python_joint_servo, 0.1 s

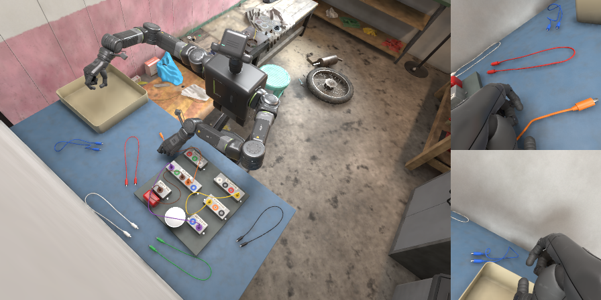R joints 80 87 -50 104 87 -50 20, 535 -433 188, 37 21 -90, 92 0 38, 11, tips 18 29 106, 17 65 108, 6 43 74, -10 40 66, -22 39 60. L joints 107 24 -101 114 56 -63 91, 475 -43 15, -5 -20 -98, -97 25 0, 28, tips 16 -17 106, 16 -76 107, 6 -43 74, -10 -41 66, -22 -39 60. Torso joints 185. Base. Camera 897 472 1103, -48 -23 -85, -62 78 13
right.servo_j([1.395, 1.526, -0.880, 1.813, 1.526, -0.869, 0.349])
right.gripper.move(0.011)
right.move_thumb(0.018, 0.029, 0.106)
right.move_index(0.017, 0.065, 0.108)
right.move_middle(0.006, 0.043, 0.074)
right.move_ring(-0.010, 0.040, 0.066)
right.move_little(-0.022, 0.039, 0.060)
left.servo_j([1.873, 0.410, -1.767, 1.985, 0.986, -1.101, 1.592])
left.gripper.move(0.028)
left.move_thumb(0.016, -0.017, 0.106)
left.move_index(0.016, -0.076, 0.107)
left.move_middle(0.006, -0.043, 0.074)
left.move_ring(-0.010, -0.041, 0.066)
left.move_little(-0.022, -0.039, 0.060)
torso.move(0.185)
base.move(0.000, 0.000, 0.000)

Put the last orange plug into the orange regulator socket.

right.servo_j([1.395, 1.527, -0.879, 1.813, 1.528, -0.868, 0.349])
right.move_middle(0.006, 0.044, 0.073)
right.move_little(-0.021, 0.039, 0.059)
left.servo_j([1.913, 0.383, -1.741, 1.978, 1.042, -1.126, 1.591])
left.move_thumb(0.015, -0.017, 0.106)
left.move_ring(-0.010, -0.041, 0.067)
left.move_little(-0.021, -0.039, 0.060)
